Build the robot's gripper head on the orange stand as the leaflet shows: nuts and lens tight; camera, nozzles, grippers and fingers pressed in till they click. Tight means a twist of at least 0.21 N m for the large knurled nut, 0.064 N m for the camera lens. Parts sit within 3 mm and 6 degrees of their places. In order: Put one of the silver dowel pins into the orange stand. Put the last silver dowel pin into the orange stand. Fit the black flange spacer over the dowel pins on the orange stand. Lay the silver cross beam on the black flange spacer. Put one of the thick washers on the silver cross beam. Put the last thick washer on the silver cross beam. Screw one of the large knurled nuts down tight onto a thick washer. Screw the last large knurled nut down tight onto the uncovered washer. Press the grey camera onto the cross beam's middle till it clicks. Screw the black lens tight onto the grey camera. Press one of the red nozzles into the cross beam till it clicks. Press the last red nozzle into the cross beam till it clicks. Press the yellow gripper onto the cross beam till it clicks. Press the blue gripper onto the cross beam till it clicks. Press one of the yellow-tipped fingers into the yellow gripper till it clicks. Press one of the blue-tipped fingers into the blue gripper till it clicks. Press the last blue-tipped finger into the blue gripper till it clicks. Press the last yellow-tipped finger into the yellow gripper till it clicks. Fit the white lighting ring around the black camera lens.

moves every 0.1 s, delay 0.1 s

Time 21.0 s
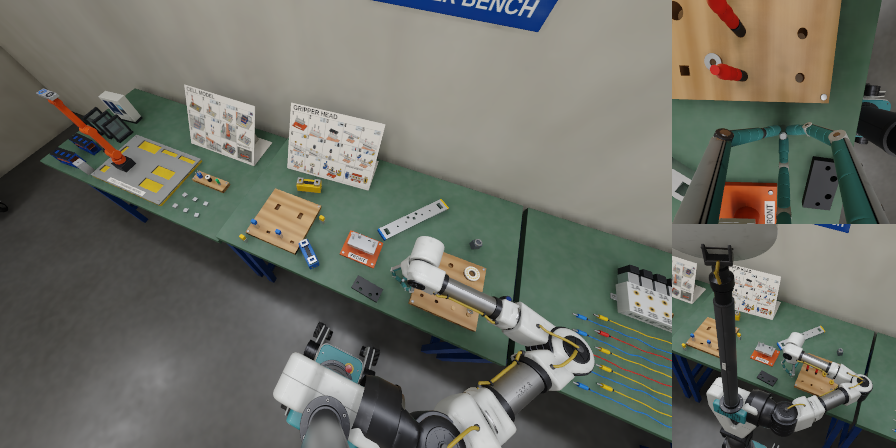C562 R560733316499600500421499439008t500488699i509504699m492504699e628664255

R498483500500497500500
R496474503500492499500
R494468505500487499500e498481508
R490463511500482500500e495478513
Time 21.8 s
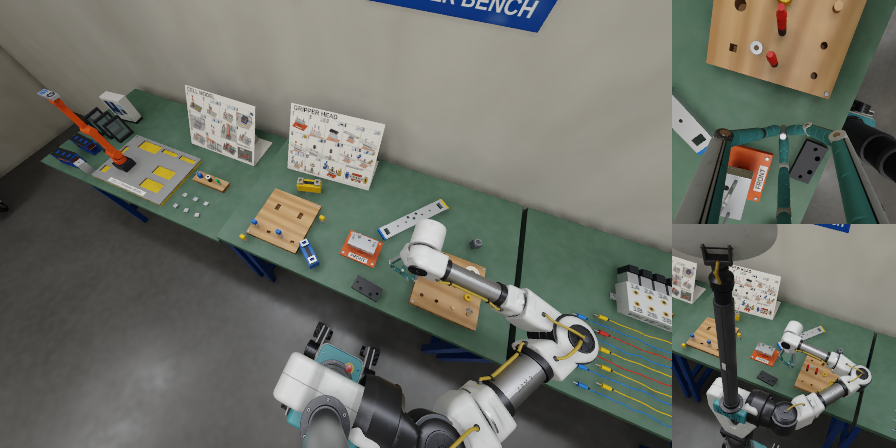C562 R555715322500600500443500418008t500488699i509504699m492504699e624654264

R471463533500471500500e474480535
R470469534500472500500e473473532
R471475534500474500500e473473529
R471481533501477500500e473481527
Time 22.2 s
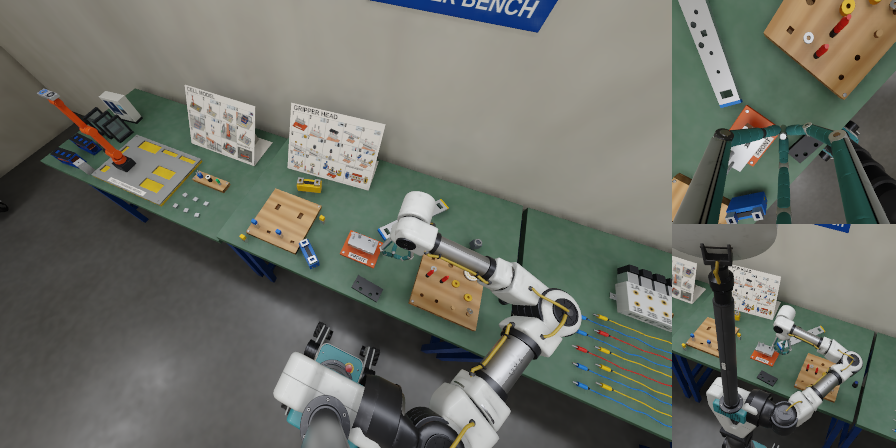C562 R545702334499600499475499403008t500488699i509504699m492504699e615646277

R473486531501479500500e473489525
R475493528501480500500
R477499526500482500500
R481507521500484501500
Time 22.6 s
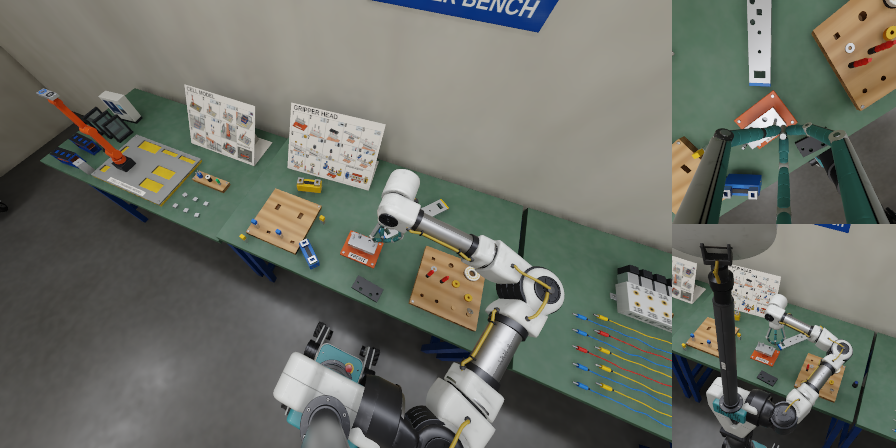C562 R536697345500600499503499400008t500488699i509504699m492504699e604640287

R485513517501486501500
R489516511501487500500
R493516506501489500500
R496515503501493500500
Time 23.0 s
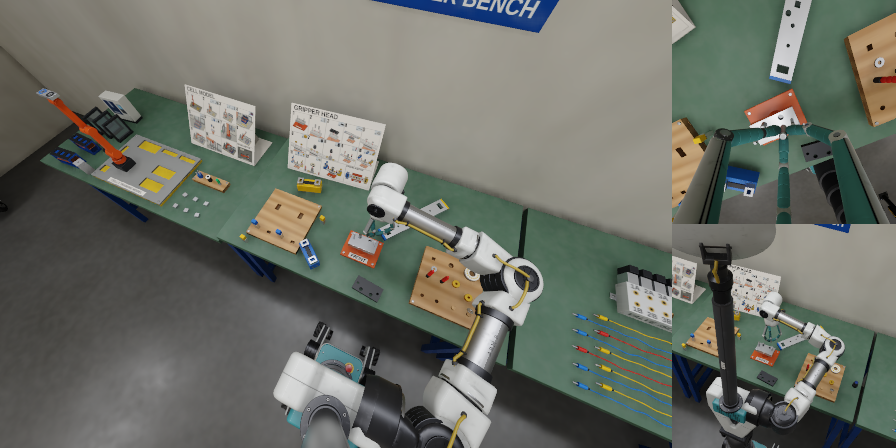C562 R531701352499600499522499402008t500488699i509504699m492504699e598643292

R497513501
R498507500
hold
R499500499
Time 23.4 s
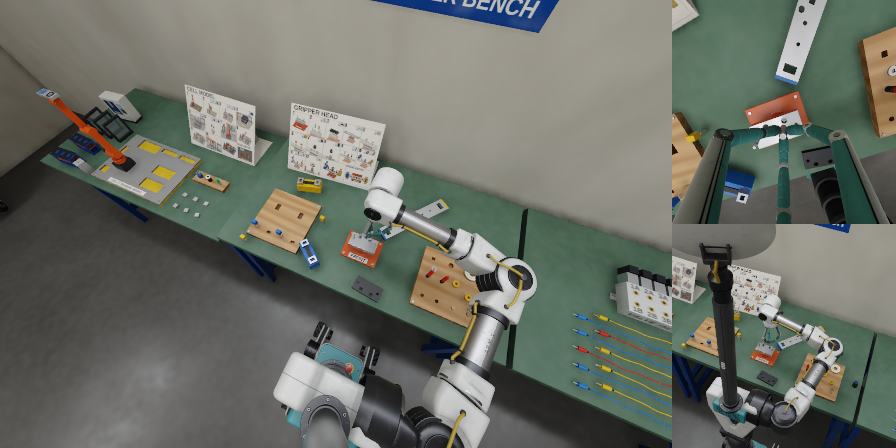C562 R530706353499600499528500404008t500488699i509504699m492504699e598646292

hold
hold
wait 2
R498500499500499500500
R499502499
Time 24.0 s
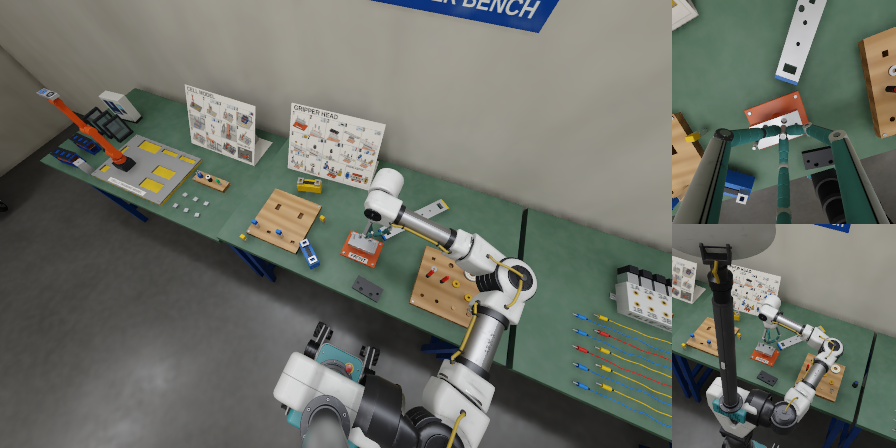C562 R530706353499600499527500404008t500488699i509504699m492504699e598646292

R499505499
R499506499
R499506499500500501500
R499505499
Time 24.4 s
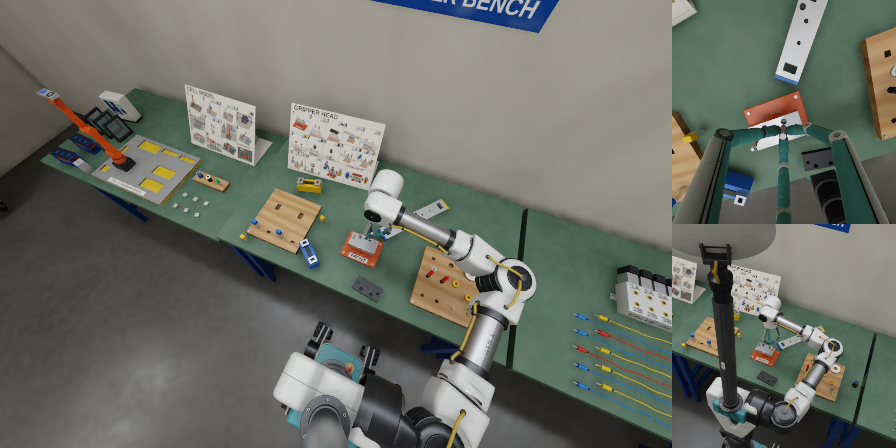C562 R530708353499600499528500404008t500488699i509504699m492504699e598647292

R499506499501500501500
R499506499
R499506499
R499506499
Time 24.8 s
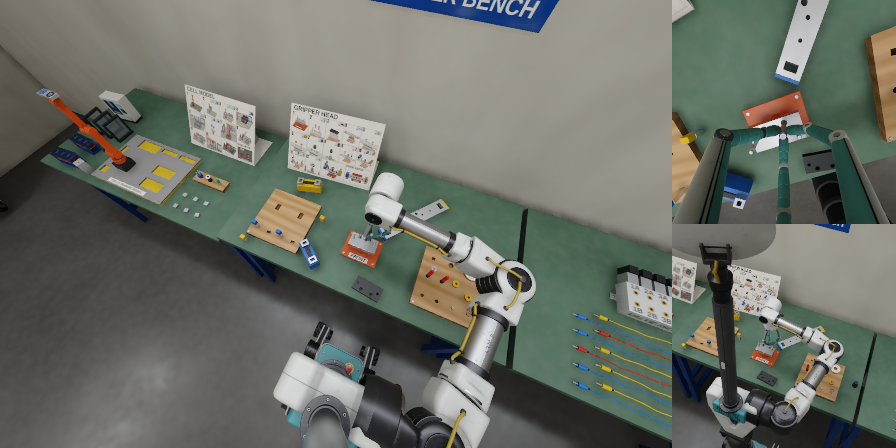C562 R530710353498600500528501404008t500488699i509504699m492504699e599649292

R499506499500500501500
R499506499
R499505500501500501500
R499505500
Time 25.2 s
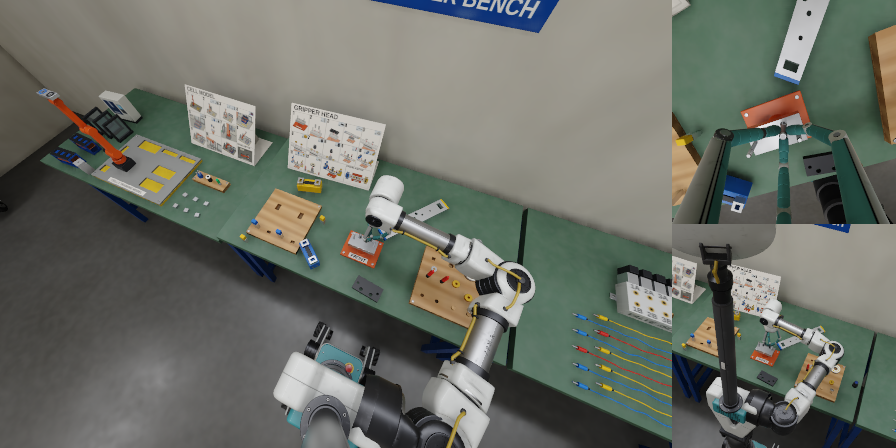C562 R530713352497600500528501404008t500488699i509504699m492504699e600651291

R499505499
R499504499
R499503499
R499502500
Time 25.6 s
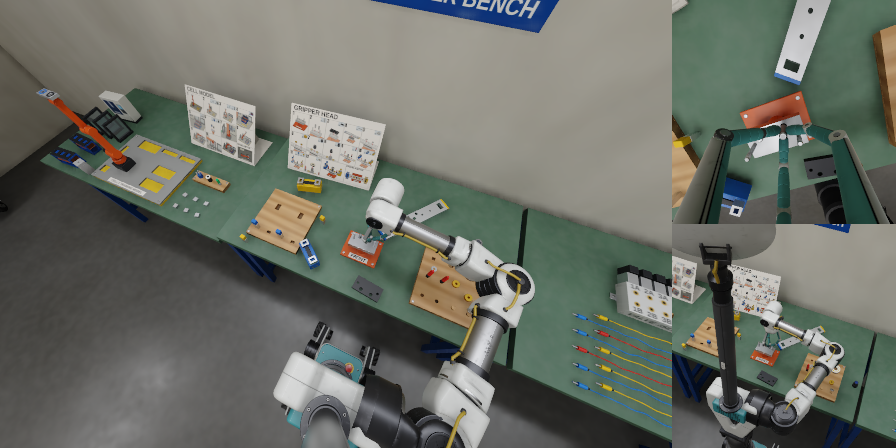C562 R530715353496600501528502404008t500488699i509504699m492504699e600652291

R499502499
R499502499
R498504499
R498505500i490496497m508494497
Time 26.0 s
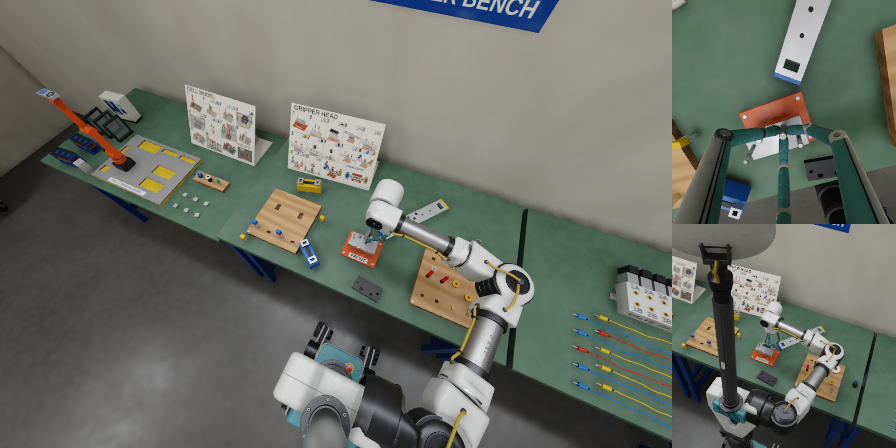C562 R530716353496600501528502404008t500488699i509504699m492504699e601653291

R498506500
R499505500
R499504499
R499503499i492495497m510494496
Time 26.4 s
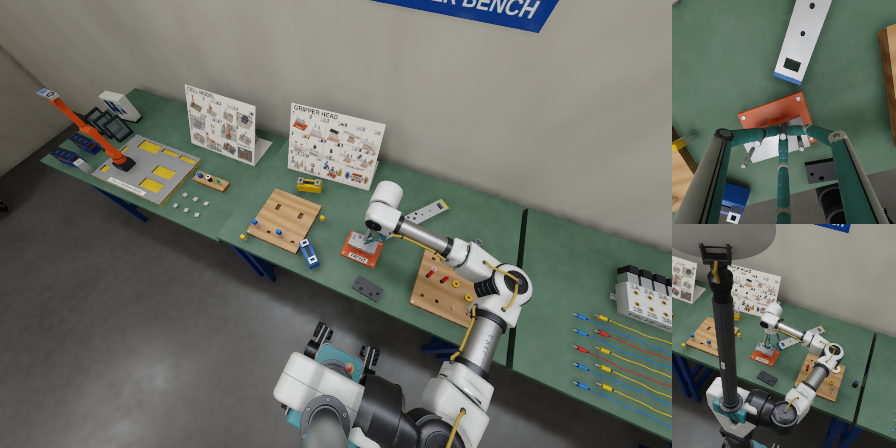C562 R530718353496600501528502404008t500489699i508505699m491504700e600654291

hold
R499501500
hold
hold
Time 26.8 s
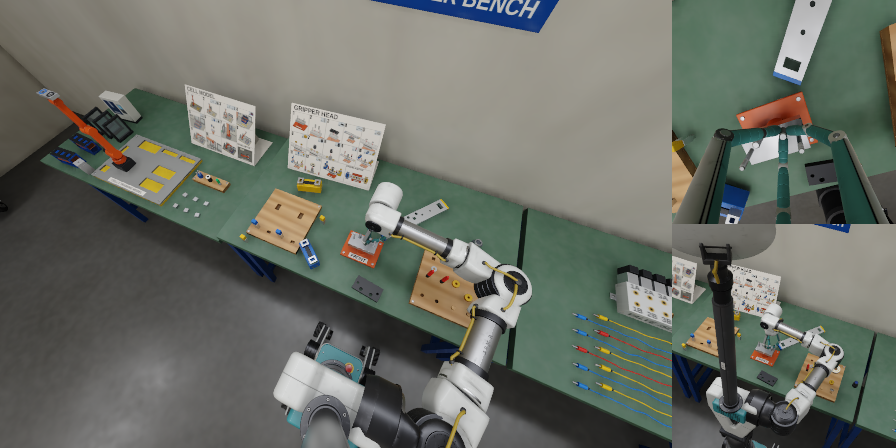C562 R530719353496600501528502404008t500488699i508505699m491504700e601655291

Ri492495497m510495496
Rt500503499i496497499m505498499
Rt500499500i501500500m499500500
Ri501501500m499500500
Rt500498500i502501500m499501500
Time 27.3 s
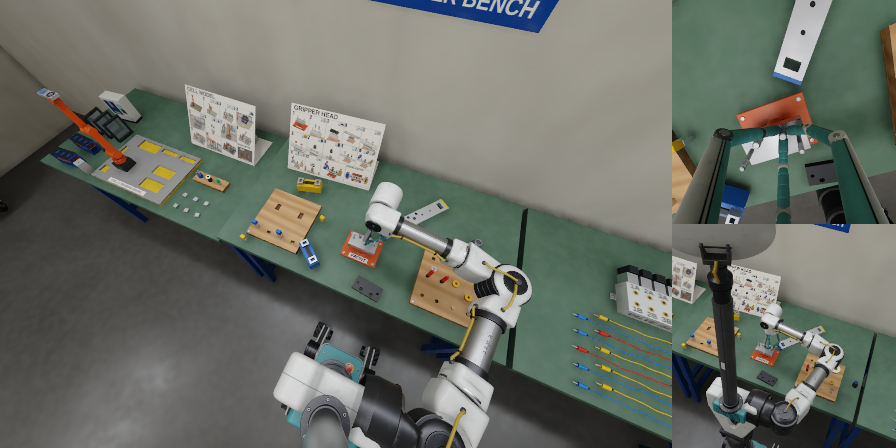C562 R530719353496600501528502404010t500487699i509505700m490504700e601655291

Rt500498500i502501500m498501500
R498499499t500497500i503502500m497502500
Rt500495500i506504500m494504499
Rt500497500
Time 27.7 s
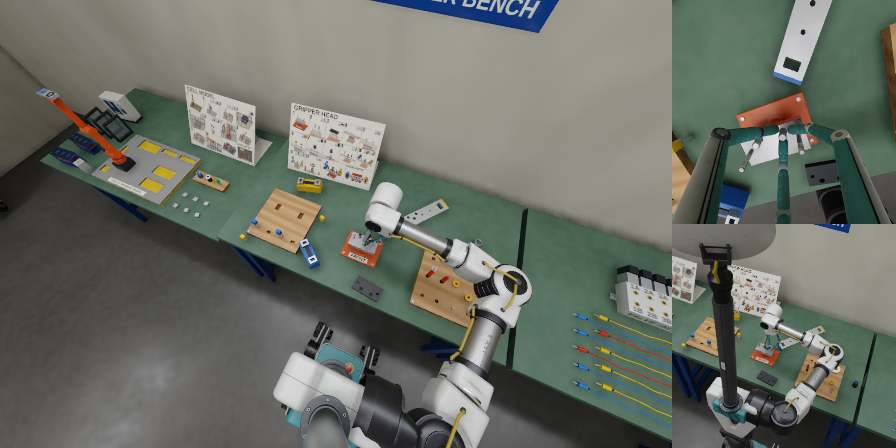C562 R530720353496600501528502404017t500484699i512507700m487506700e601655291

hold
Ri501500500
Rt500499500m500501500
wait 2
R499497499
R499488499e501491500
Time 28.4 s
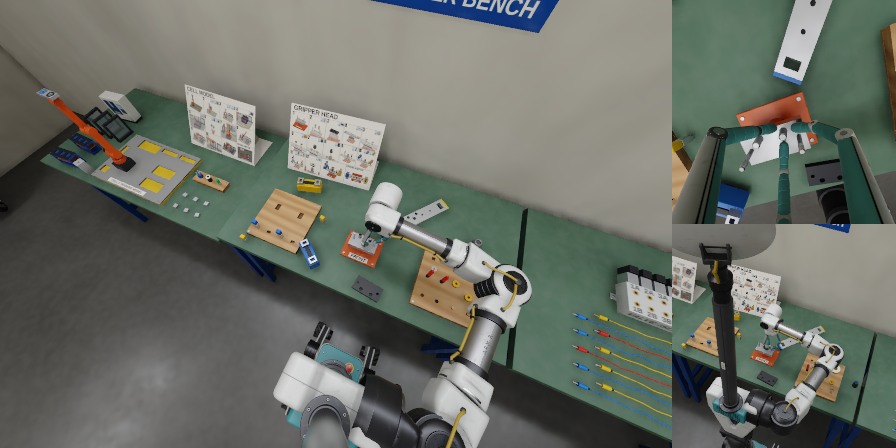C562 R530720353496600501528502404026t500481699i516509700m483510699e600655291

R499477499500501500500
R498463497500506500500
R497455491500511500500t500497500i503502499m497502500
R496457473500517499500t500491500i508505499m492504500
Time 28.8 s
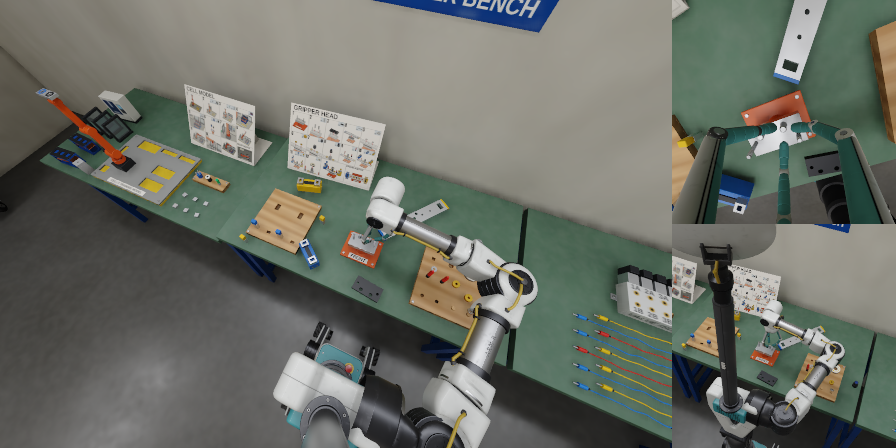C562 R530711352496600501524502403026t500481699i516509700m483510699e600650290

R494467456499521499500t500486500i512507500m488507500
R493488442499524499500t500484500i514508500m486508500e520490482
R492508438499525499500t500484500i515508500m485509500e521498481
R492525440498524499500t500484500i515509500m485509500e519507483
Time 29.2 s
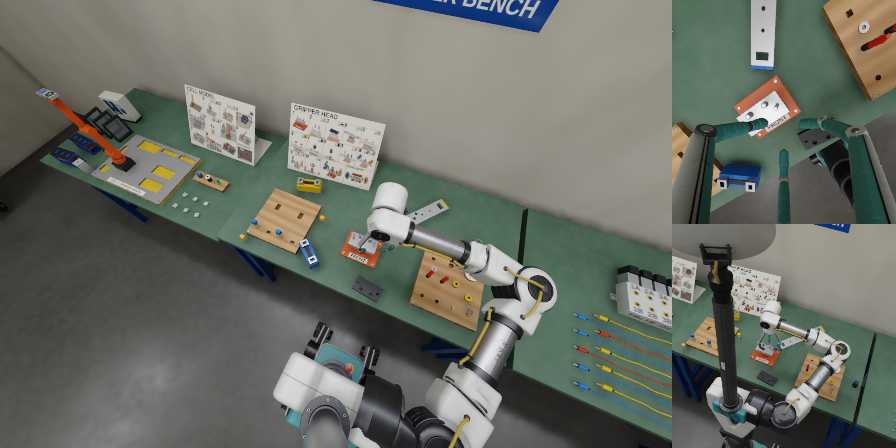C562 R528701337498600502499502400060t500463699i531518699m469518699e605644287

R493533445498523499500t500487500i513507500m488507500
R493536454498521500500
R494537460498519500500
R495536468499517500500
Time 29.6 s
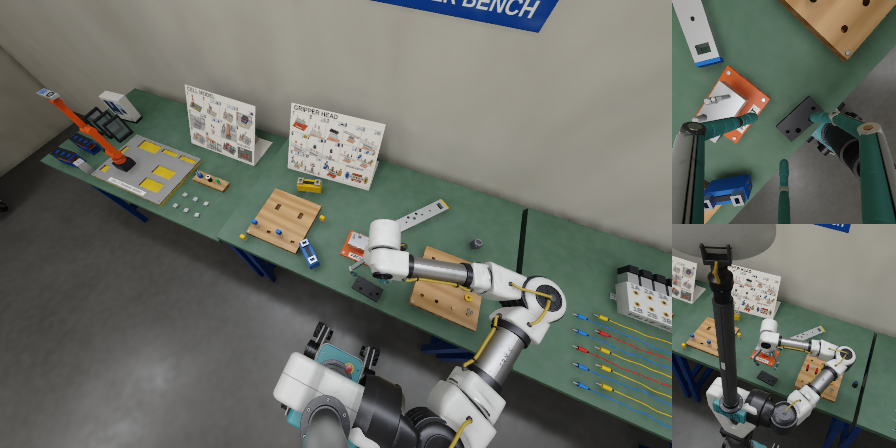C562 R526713318499600502471501404092t500448699i545526699m455526699e610647282

R496534475499515500500
R497530482499512500500
R497527487499510500500
R498522491499508500500
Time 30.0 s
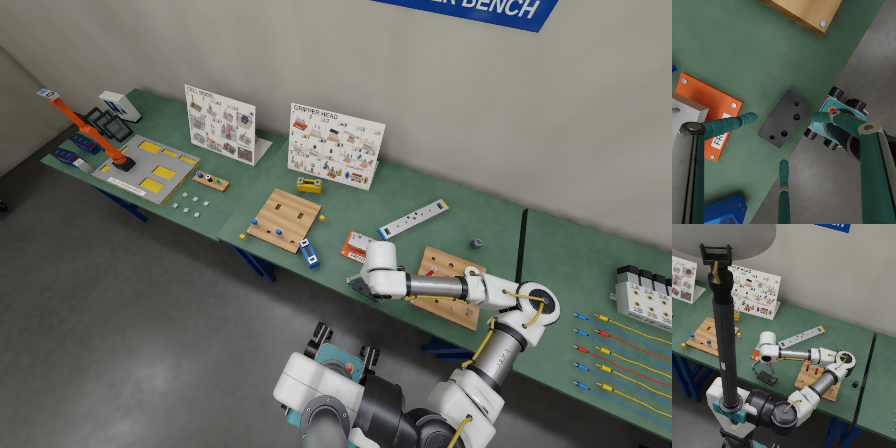C562 R525725309499600500454500411092t500448699i546526699m455526699e612655280

R498518495500506499500
R499510498
R498505499500501500500
hold
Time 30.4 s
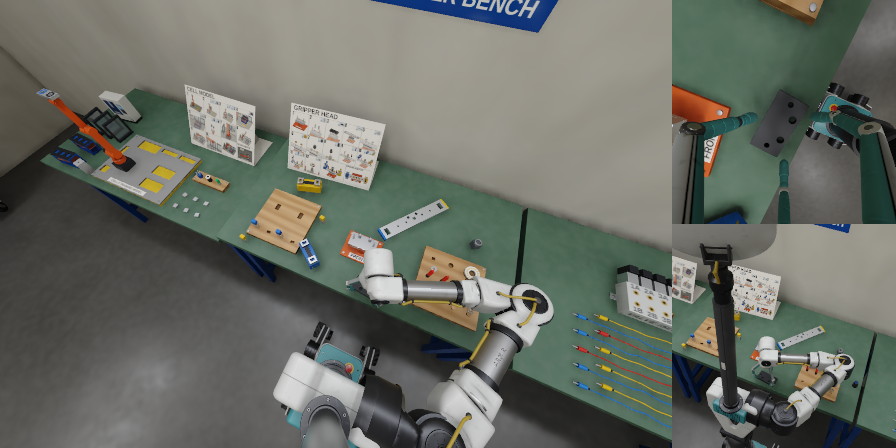C562 R525731308500600500448500414092t500448699i546526699m455526699e612660280

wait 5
R499499500
hold
hold
R499504500
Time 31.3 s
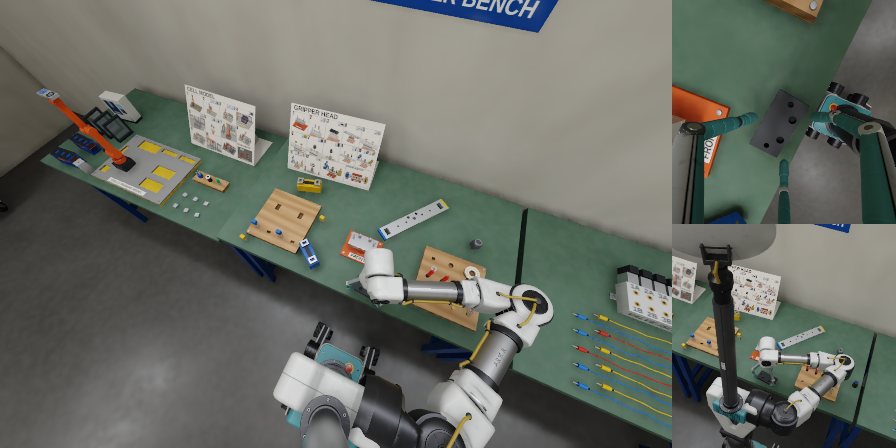C562 R525732308499600500449500414092t500448699i546526699m455526699e612660279

R499508500
R499511500
R499510500
R499509500
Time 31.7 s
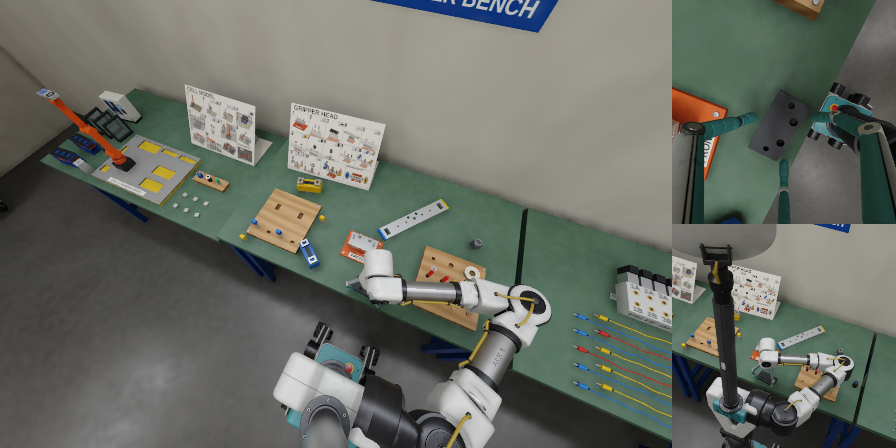C562 R525734308499600500449500414092t500448699i546526699m455526699e612662279

R498507500t500503500i497499500m502499500
R498504500t500505500i495498500m504497500
R498501499t500505500m504497500
Rt500505500i496497500m504497500
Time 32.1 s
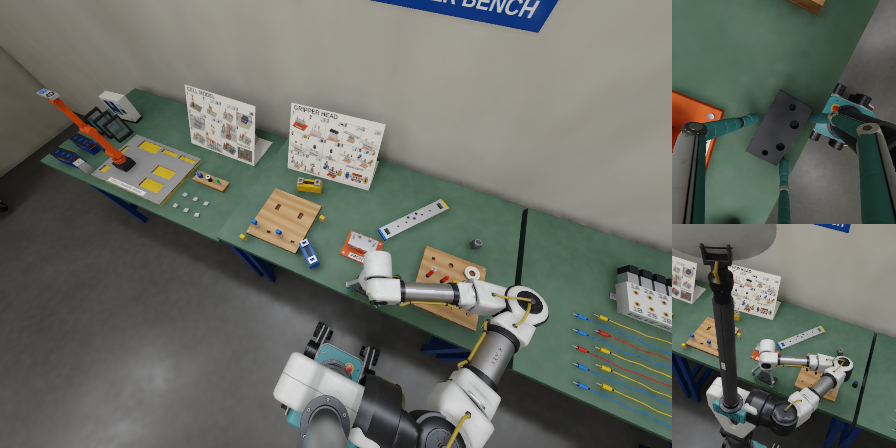C562 R525737308499600500449499414085t500451699i542525699m457524699e612664279

Rt500505500i496497500m504498500
Rt500505500i496497500m505498500
Rt500500501i496498500m504498500
Ri500500501m504497500
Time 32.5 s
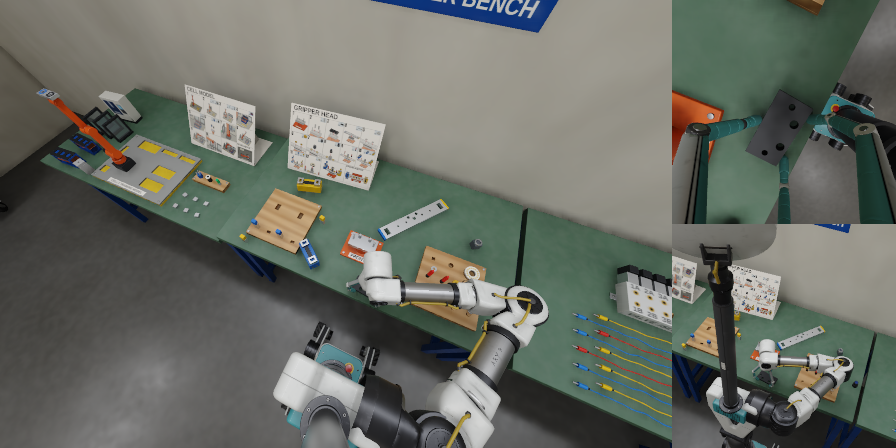C562 R525737308499600500449500414076t500456699i539522699m462523699e612664279

Ri501500500m504497500
Rt500501499i499499500m501499500
Rt500508498i490494498m508495498
Rt500515498i482490497m516490497
Rt500519497i479487496m521487495
Ri487489497m517486496
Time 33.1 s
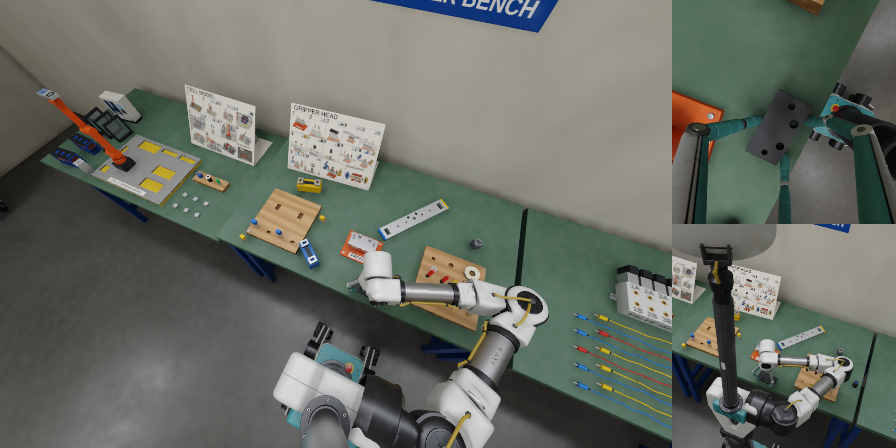C562 R525737308499600500449500414068t500456699i532520699m468521699e612664279

Rt500523496i489486497m513485496
Rt500521497i490485497m509485497
Ri491484497m509484497
hold
R499498500i492483497m508483497
R499491500500503500500
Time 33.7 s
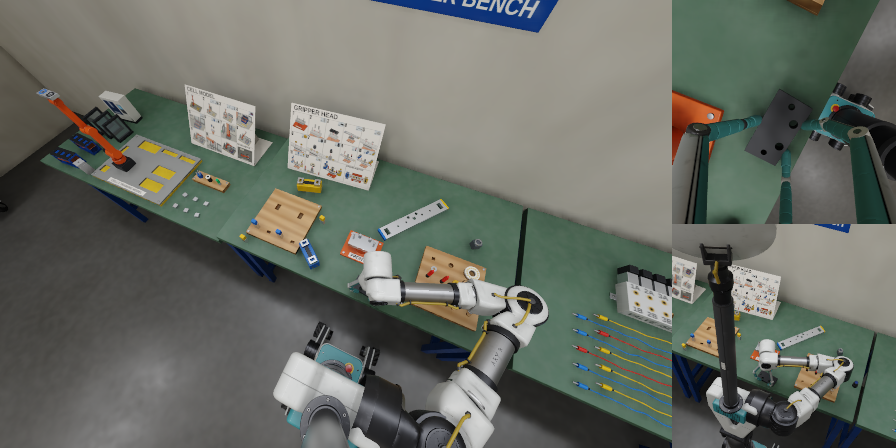C562 R525737308499600500449500414061t500456699i527520698m474519698e612664279

R499483501500508499500i493484497m506483497
R499474503500521499500e501482502
R498468506500535499500i494484497m505483497
R499464511500547500500
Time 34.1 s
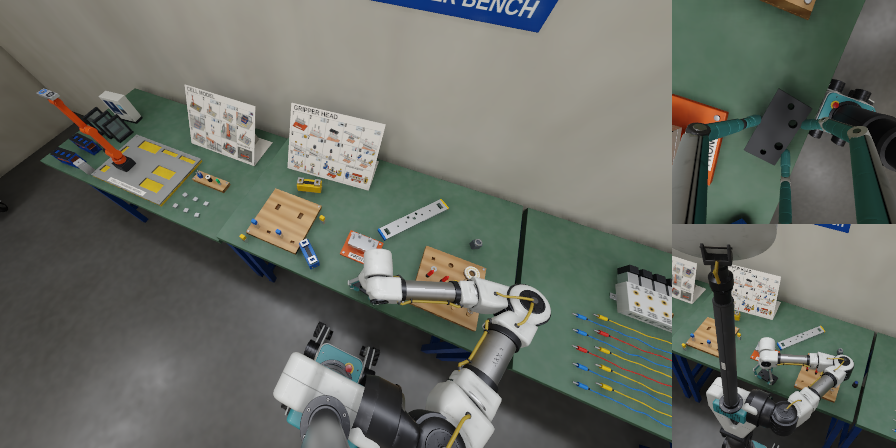C562 R525734308500600500443500418061t500455699i528519698m474518698e612661280

R498464516500552500500i495484497m505483497
R498465520500554500500
R498467524500554500500i496483497m504484497
R498469527500555500500
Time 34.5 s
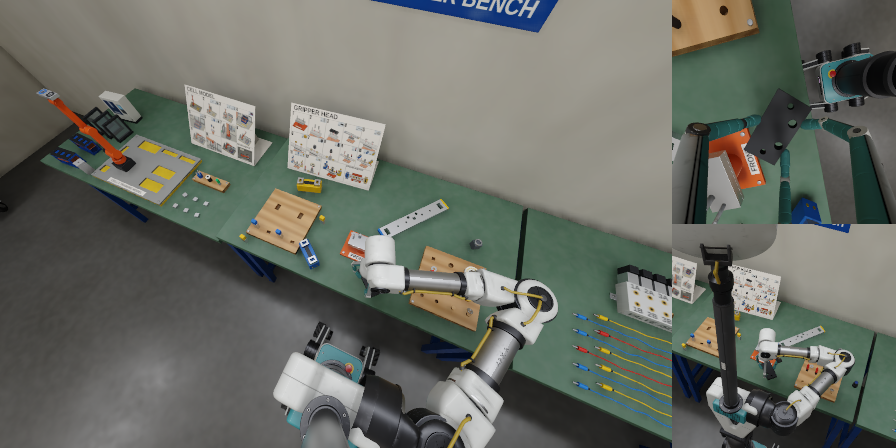C562 R525720314500600500405500469061t500455700i528518698m473517698e610653282

R499471529500555500500e493478506
R498473531500555499500e489478509
R498475532500554499500e490480508
R498478533501554500500e487482509
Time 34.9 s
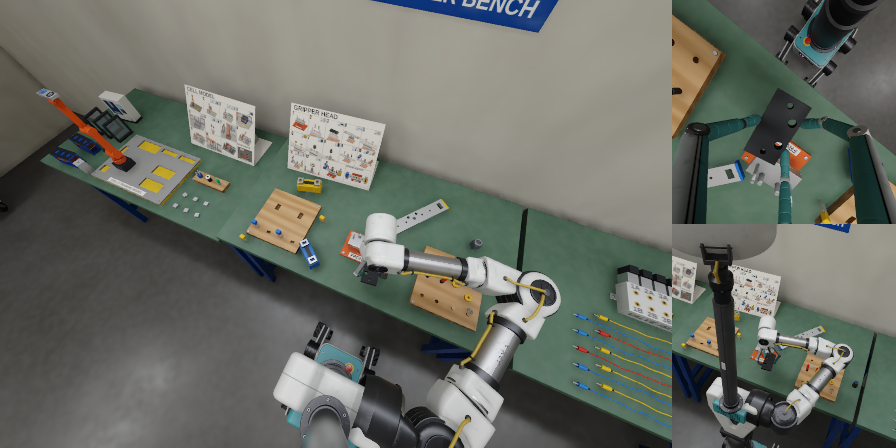C562 R525710324500600500407500536061t500454700i528518698m473517698e607645285

R498480535501554500500
R498482536501555500500
R498484536501554500500
R498488536501552500500
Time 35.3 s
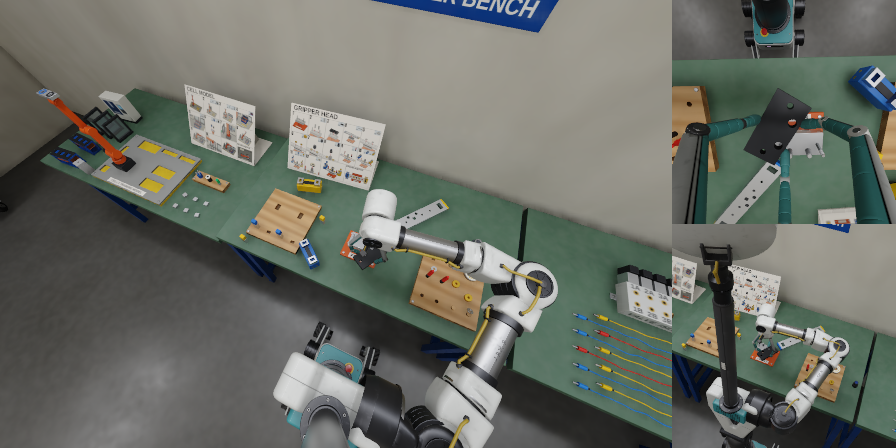C562 R525703336501600500450500586061t500454700i528517698m473517698e602639289

R498492534501549500500
R498499531501545500500e484492510
R499505526501540499500e487495508
R499511518501530499500
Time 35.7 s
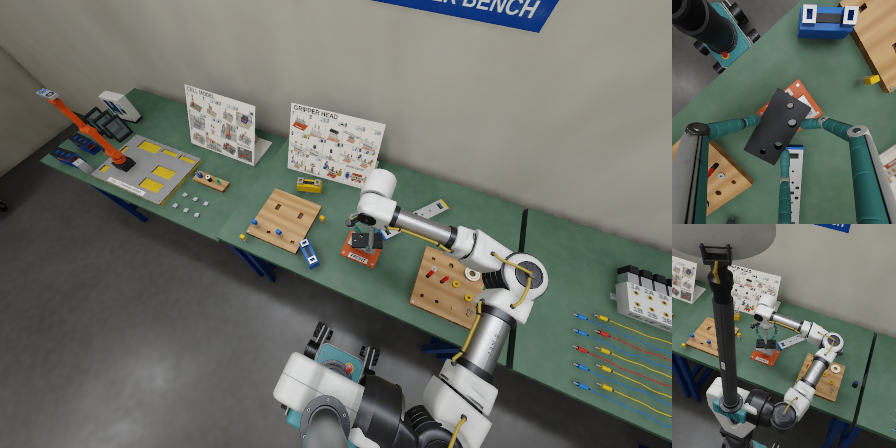C562 R524700349501600500510500600061t500454700i528517698m473517698e596636292

R499514510501521500500
R499515504501511500500
R499513501
hold
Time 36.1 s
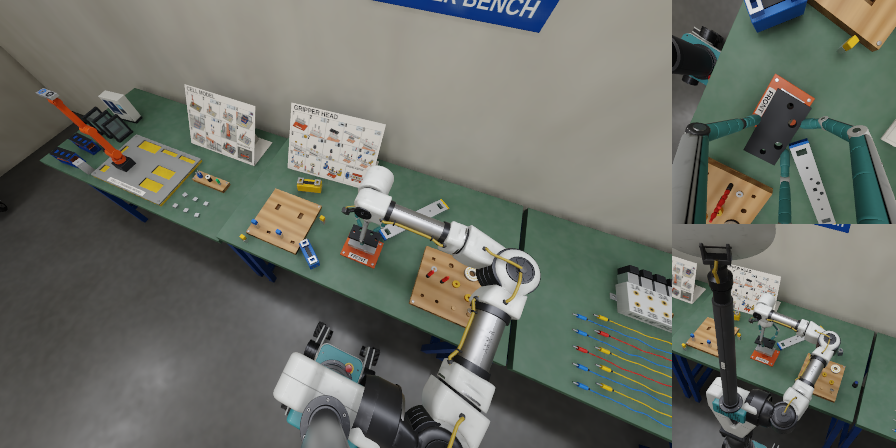C562 R525705354501600500539500592061t500454700i528517698m473517698e593636294

R498503499
hold
R499499499
hold
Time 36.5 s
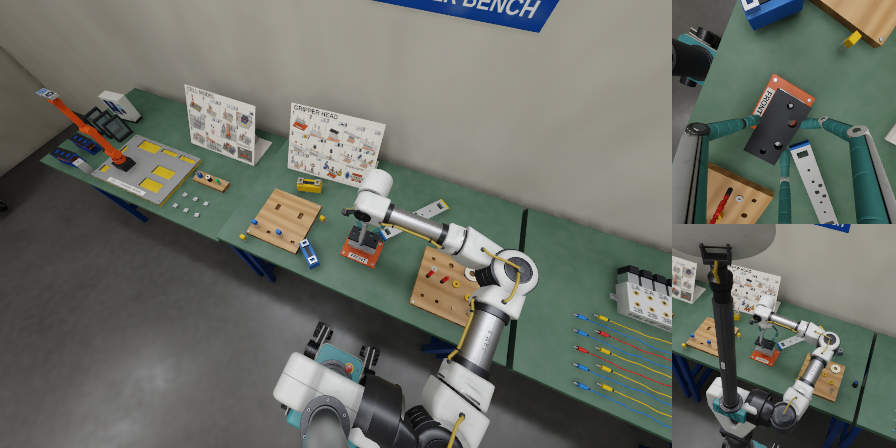C562 R525707354501600500540499592061t500454700i528517698m473517698e594638294

hold
R500499501499500500500
R500501502
R500502502
R499503501499500500500
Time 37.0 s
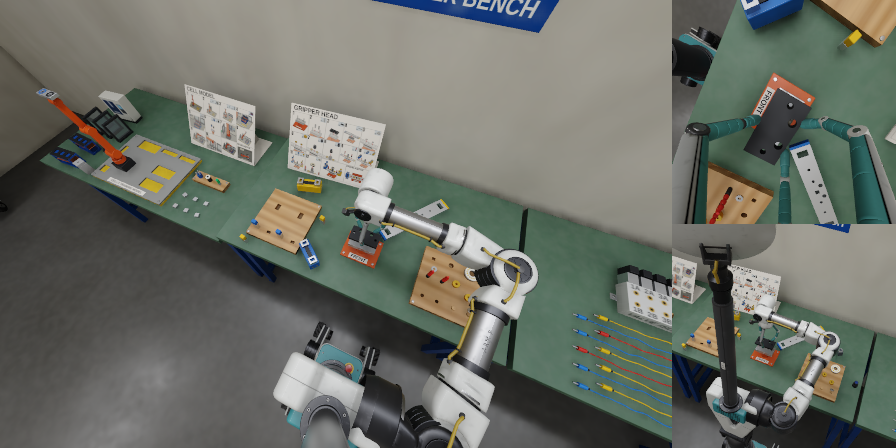C562 R525707354501600500540500592061t500454700i528517698m473517698e593638294

R499502500
R499502499
R499502499
R499502499
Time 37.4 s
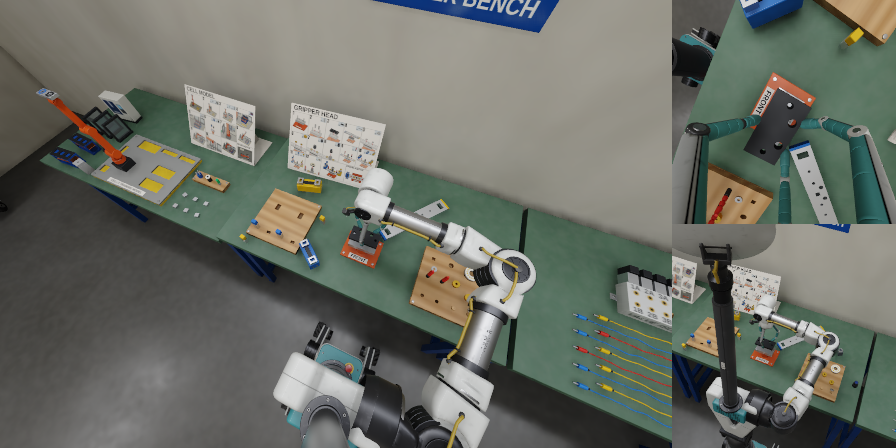C562 R525709354501600499540501592061t500454700i528517698m473517698e593639295

R499503500
R499505500
R499506499
R498506499
